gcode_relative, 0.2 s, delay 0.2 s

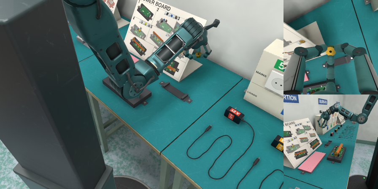R 539 -187 180, 39 -15 -91, -90 -28 -34, 20, tips 0 -18 151, 16 9 151, -16 9 151. Base. Camera -294 -309 754, 64 30 -71, 41 -91 -2

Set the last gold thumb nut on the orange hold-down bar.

G91 G1 X-33.3 Y25.9 Z-13.0 A-1.4 B1.1 C5.7 S5.2
